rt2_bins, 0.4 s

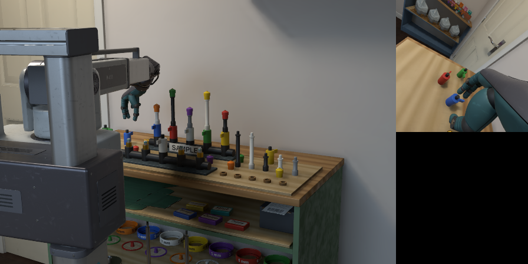R 768 178 975, 0 0 -100, 49 87 0, 42, tips 15 19 122, 24 76 123, 6 76 123, -8 31 78, -18 32 70. Base. Camera -1056 -755 1384, 92 33 -23, 33 -94 -1

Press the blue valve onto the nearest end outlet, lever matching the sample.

0 153 153 108 128 128 183 140 128 128 128 128 128 128 128 128 128 128 128 128 128 128 128 128 128 128
